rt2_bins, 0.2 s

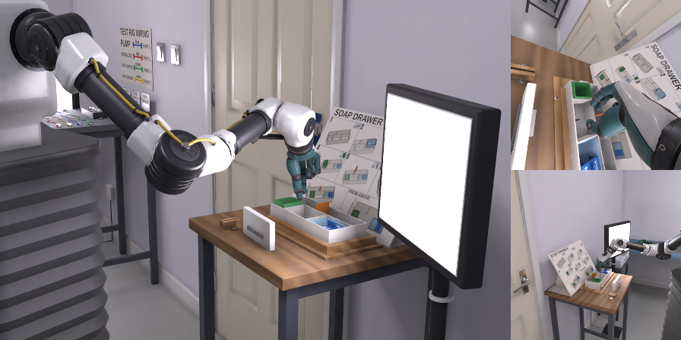R 488 -423 110, 11 -7 -99, 82 56 6, 27, tips 15 26 124, 24 68 125, 7 68 125, -10 40 66, -21 39 59. Base. Camera -758 -1321 543, 75 62 -24, 64 -77 0

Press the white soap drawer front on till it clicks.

0 109 137 128 133 132 82 183 128 128 128 128 128 128 128 128 128 128 128 128 128 128 128 128 128 128
